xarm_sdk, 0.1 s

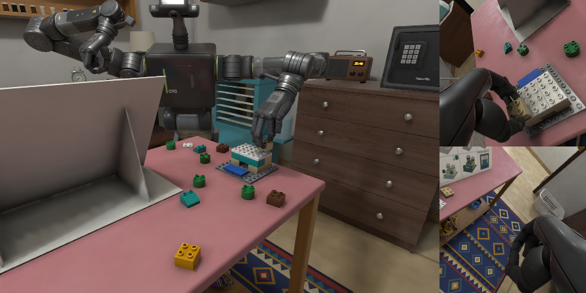R 357 -240 233, 0 0 -100, 87 -50 0, 0, tips 18 42 103, 19 52 105, 7 44 66, -10 42 59, -22 41 53. L 578 301 84, 0 0 -100, -73 69 0, 25, tips 15 -26 124, 23 -66 125, 6 -66 125, -10 -42 56, -22 -42 51. Base. Camera 1223 198 317, -93 -3 -36, -3 100 0
right.set_servo_cartesian([356.8, -239.8, 233.4, -179.8, 0.1, 60.0])
right.set_gripper_position(0)
right.move_thumb(17.6, 41.6, 103.2)
right.move_index(19.4, 51.9, 105.5)
right.move_middle(6.7, 44.3, 65.6)
right.move_ring(-10.1, 42.2, 58.7)
right.move_little(-21.8, 40.6, 53.4)
left.set_servo_cartesian([577.8, 301.4, 83.5, -179.8, -0.2, -133.3])
left.set_gripper_position(224)
left.move_thumb(14.9, -25.6, 123.9)
left.move_index(23.4, -65.9, 125.2)
left.move_middle(6.1, -65.9, 125.0)
left.move_ring(-10.1, -42.4, 56.0)
left.move_little(-21.8, -41.5, 50.7)
base.move(0.0, 0.0, 0.0)

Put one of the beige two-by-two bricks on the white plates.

right.set_servo_cartesian([356.9, -239.6, 233.4, -179.8, 0.1, 60.0])
right.move_thumb(18.7, 50.6, 98.2)
right.move_index(21.4, 43.9, 100.5)
right.move_middle(6.6, 44.3, 62.5)
right.move_ring(-10.1, 43.1, 55.5)
right.move_little(-21.6, 41.4, 51.2)
left.set_servo_cartesian([578.6, 300.8, 78.9, -179.8, -0.2, -133.8])
left.set_gripper_position(95)
left.move_thumb(18.4, -60.0, 109.9)
left.move_index(21.7, -47.8, 119.1)
left.move_middle(5.8, -48.5, 117.7)
left.move_ring(-10.6, -41.9, 56.1)
left.move_little(-21.4, -41.5, 50.7)
base.move(-0.1, -0.1, 0.0)
